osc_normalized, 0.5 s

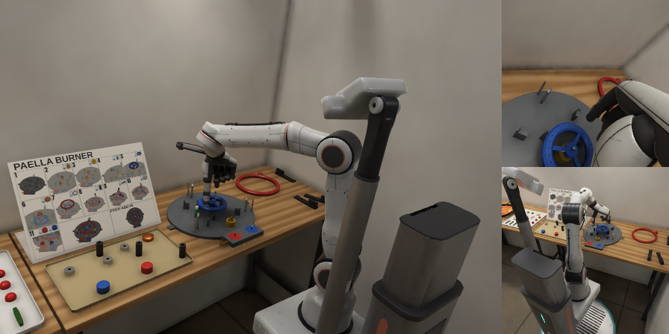R 603 103 109, -1 -1 -100, 69 -73 0, 81, tips 21 -4 177, 21 134 179, 9 62 106, -14 57 93, -30 55 85. Base. Camera -480 796 760, 72 -57 -39, -58 -81 12

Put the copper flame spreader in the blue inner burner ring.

[-0.076, 0.393, 0.014, -0.007, -0.008, -0.064, 0.27, 0.003, 0.111, 0.001, 0.003, -0.119, -0.007, 0.000, 0.000, 0.000, 0.000, 0.000, 0.000, 0.000, 0.000, 0.000, 0.000, 0.000, 0.000]
